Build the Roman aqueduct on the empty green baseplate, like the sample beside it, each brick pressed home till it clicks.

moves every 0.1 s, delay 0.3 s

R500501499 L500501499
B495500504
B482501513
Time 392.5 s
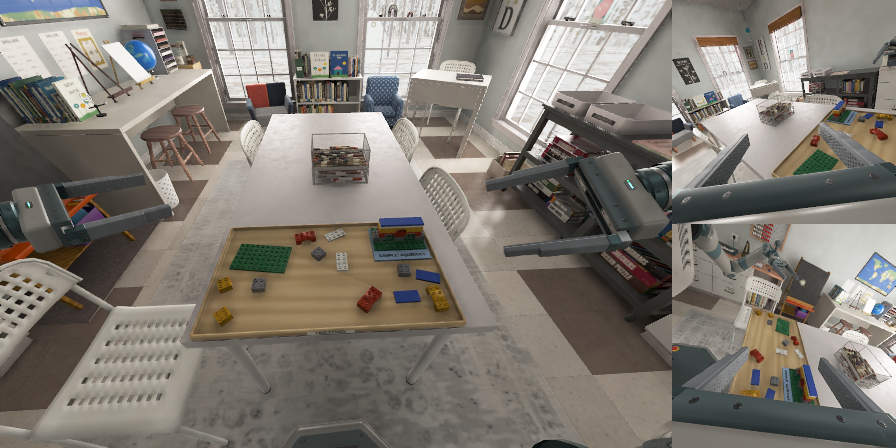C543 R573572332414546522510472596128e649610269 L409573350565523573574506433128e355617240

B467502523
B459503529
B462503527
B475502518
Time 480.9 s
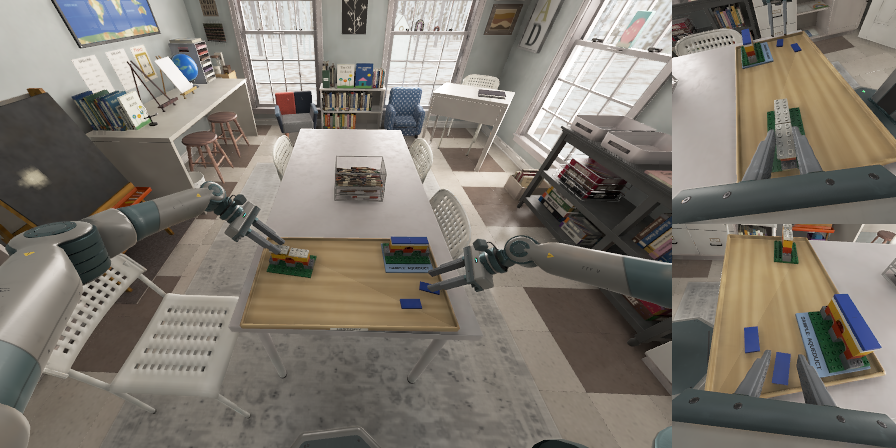C543 R577667360438577519529500596048e657578282 L455656385568572489485500401031e385582314

R500510499
R500508499 L500501499
R500506499 L500504499
L500508499
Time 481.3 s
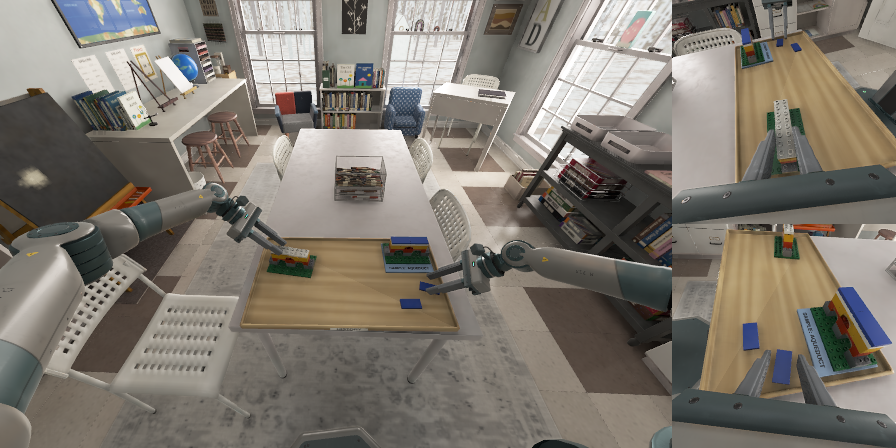C543 R577671360438576519529500596048e656580282 L456657385568572489485500401031e385582314

R499503499 L500513499
L500516499
L500513499
L499509499
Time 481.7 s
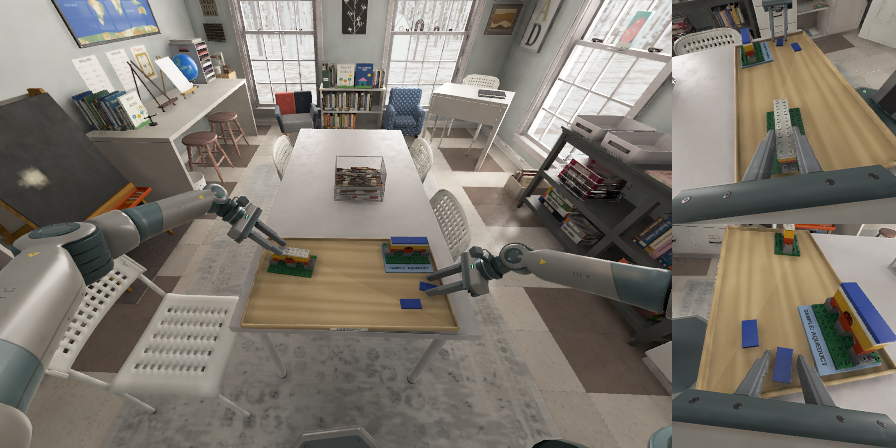C543 R577674360438577519529500596048e655581283 L456657385568572489485500401031e386583314

L499505499
R500501500500500500460
R500500500500500500460
R500500499500500500460
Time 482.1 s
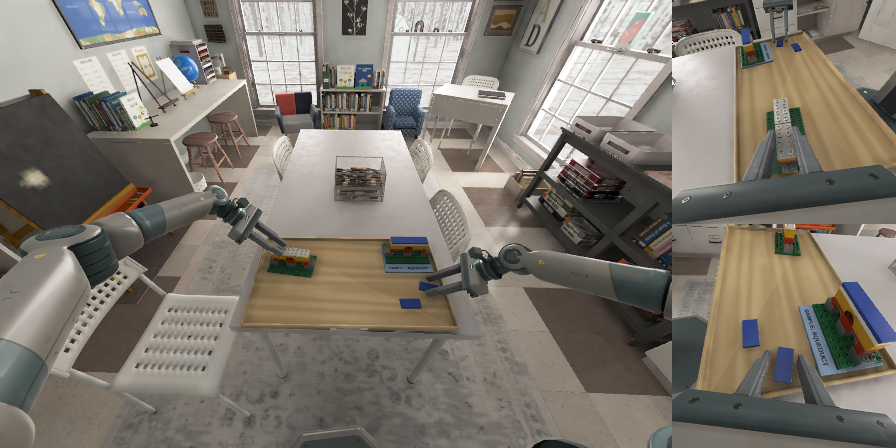C543 R577674360438577519529500596048e655581284 L456658385569571489485500401031e387584315

hold
hold
hold
L500505499501500501513
R499500500
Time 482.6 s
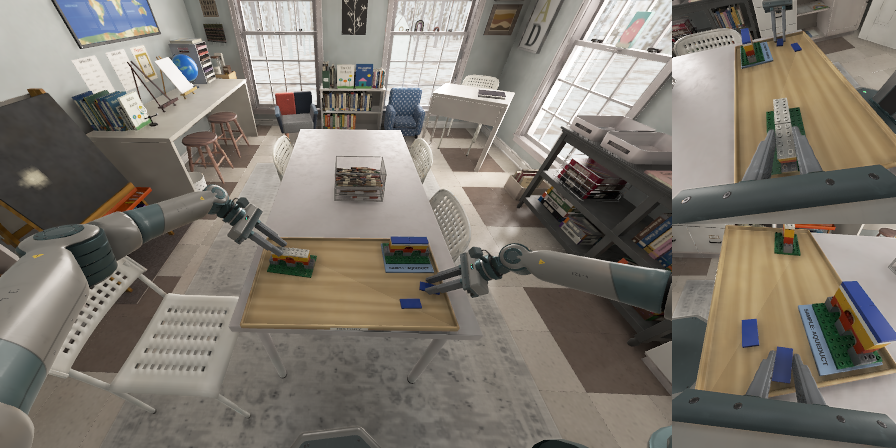C543 R577674360438577519529500596031e655581283 L456658385569572489485500401031e386583315

hold
hold
R496497499 L497496498500500500500
R490492501 L494489498
R478488504e496495511 L486480498
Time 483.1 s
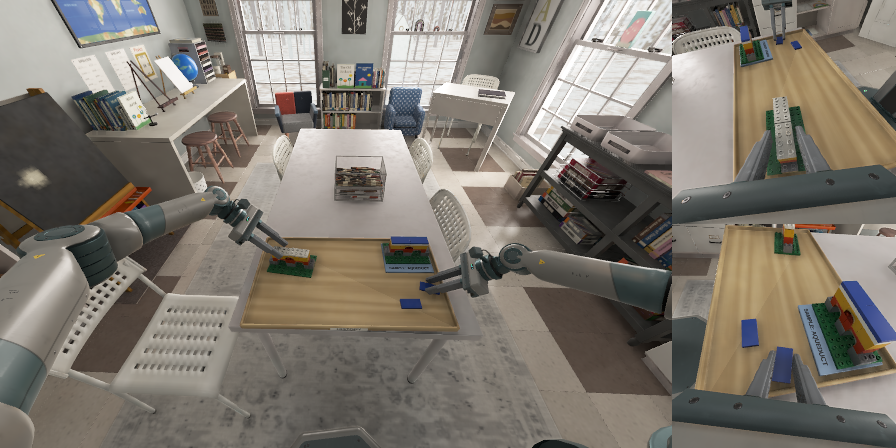C543 R577674360438577519529500596031e655581282 L456659384568572490485500401044e386584314

R462485507e490496522 L474472497
R448483510500499500500 L463467495500500500526
R438482512500498500500 L456465495e477476490
R433482513500497500500 L457466495e480478491
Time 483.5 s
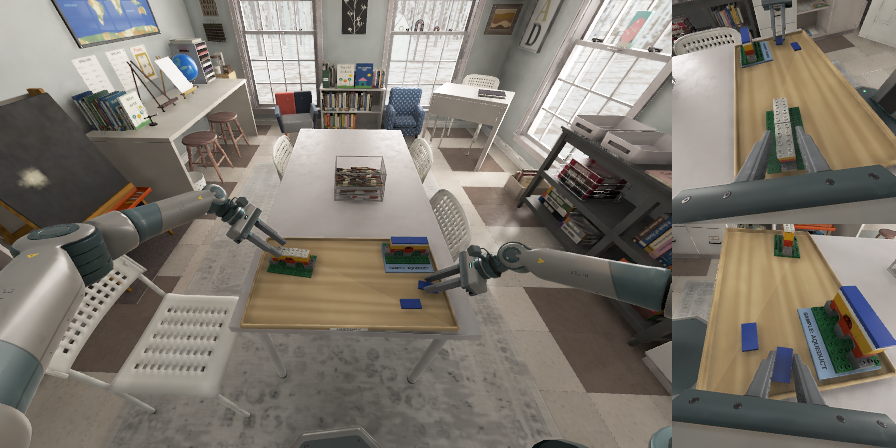C543 R573671360438576519529500596031e654580285 L454655384568572490485500401044e383581313

R431483514500497500500 L463469495e484478493
R430483514501497500500 L470475496e488483494
R430483514501497500500 L478480496e492487497
R430483514501497500500 L485487497e496493498
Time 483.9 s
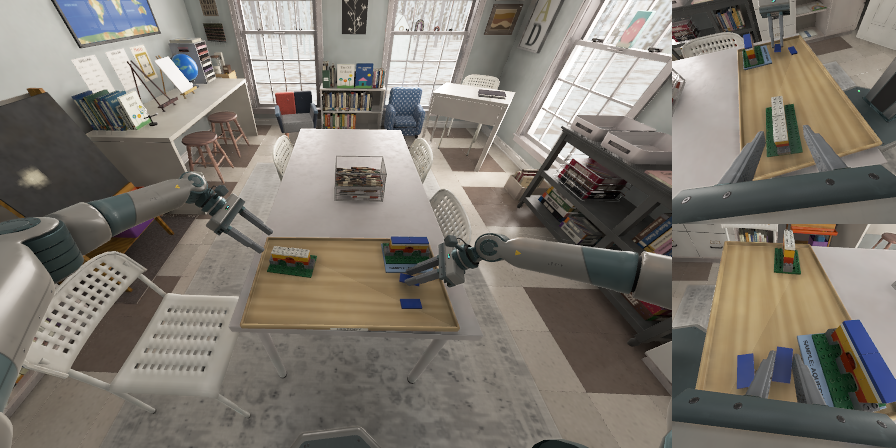C543 R554666364438577517527500596031e647581297 L441644383568572490485500401070e376574309

R430483515500497500500
R430485514500497500500 L496497499
R430485514500497500500
R429486514
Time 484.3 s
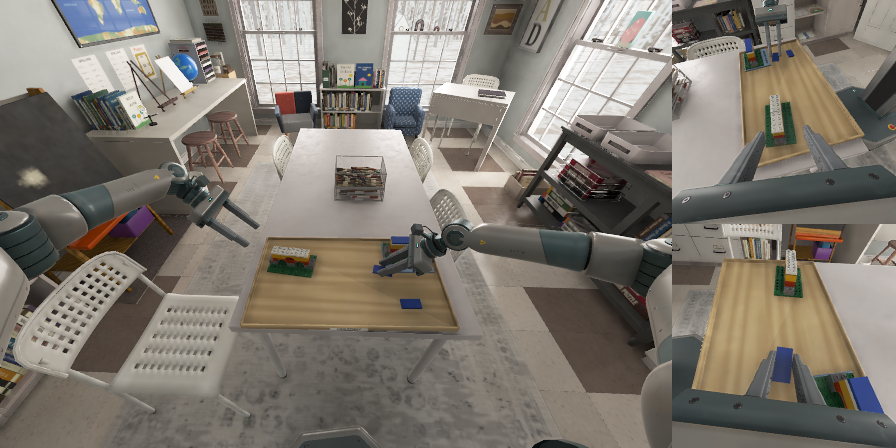C543 R532660369437577515524500597031e636582310 L434638382568572490485500401070e373570307

R429486514501497500500e445499540
R429488514501497500500e442498538
R429489514501497500500
R431490514500497500500
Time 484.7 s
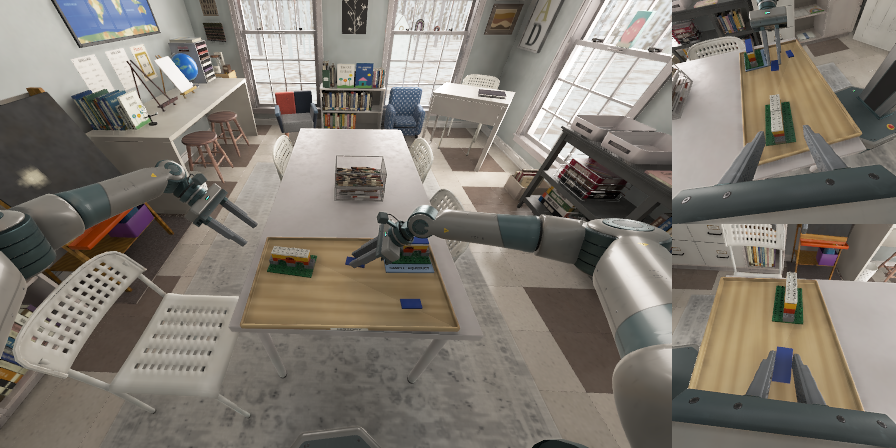C543 R510656374437577513521500598031e620583323 L434637382568572490485500401070e373570307

R434493513
R440495512500498501500
R448500510
R460504507 L501500498
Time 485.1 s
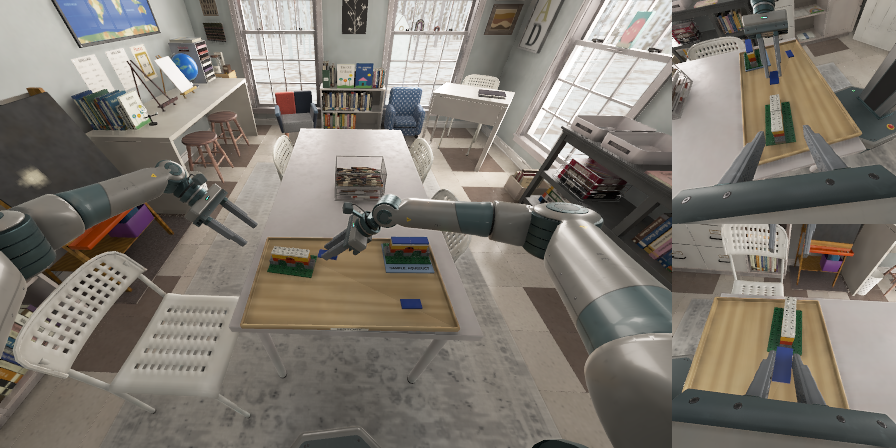C543 R487652378437577511517500599031e601583333 L434638382568572490485500401070e373570307

R472508505501500500500
R484508503
R493506501
hold
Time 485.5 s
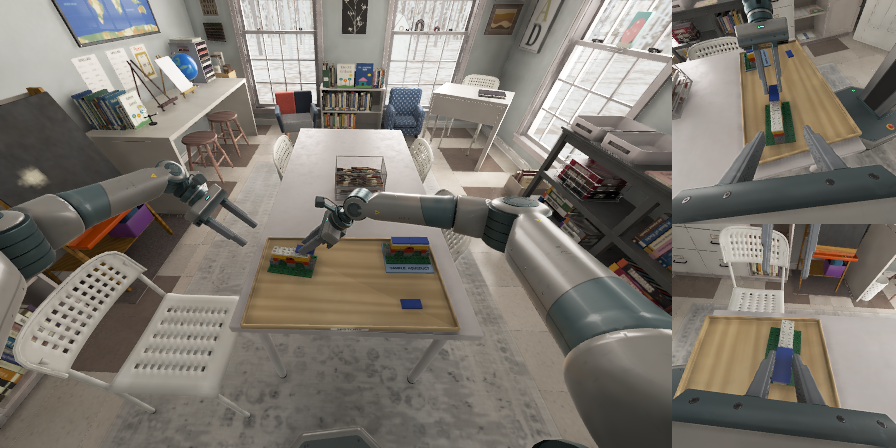C543 R472652381436577509515501599031e590585337 L434638382568572489485500401070e373570307

hold
R501501499
hold
hold
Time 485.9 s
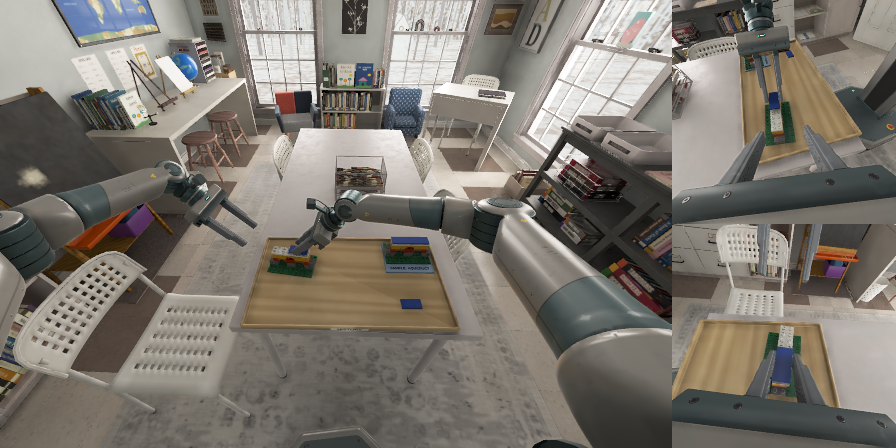C543 R468654382436577510516500599031e585586338 L434638382568572490485500401070e373570307

hold
hold
R502500499 L502500499
L503500499
hold
R502500499
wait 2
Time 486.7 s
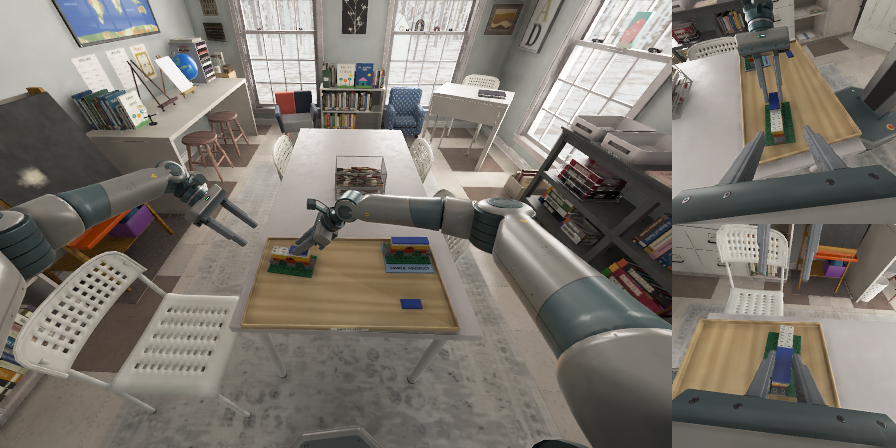C543 R468654382436577510516500599031e586586338 L434638382568572489485500401070e373570307

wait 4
R501502499500499500500
R501503499
R501504499
hold
hold
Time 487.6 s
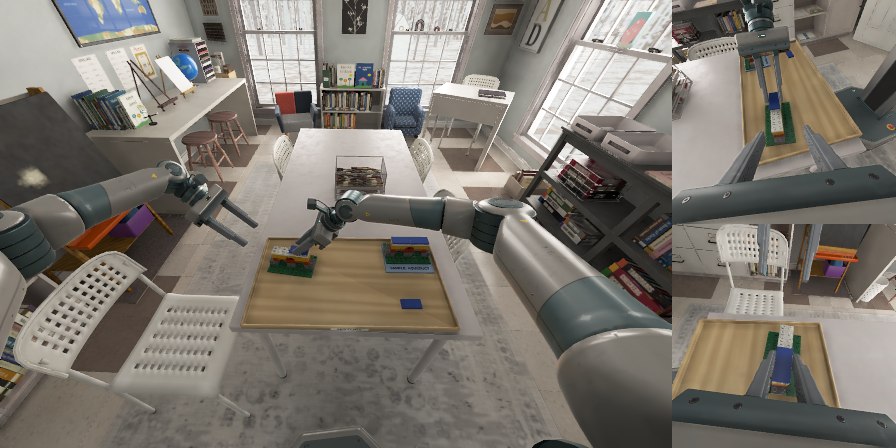C543 R468654383436577510515500599031e586586338 L434638382568572489485500401070e373570307

R501502499
R501505499
R501508499
R501514499
R501518499
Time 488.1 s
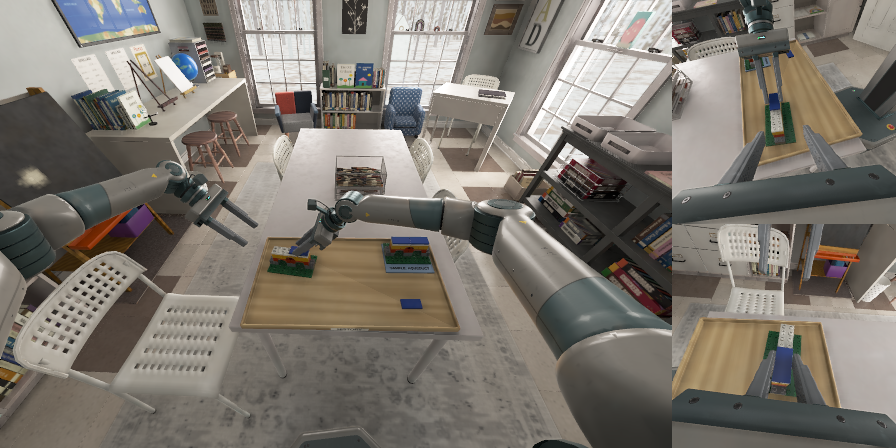C543 R468655383436577509515500599031e586587338 L434638382568572490485500401070e373570307

R501515499
R501511499
R501508499
hold
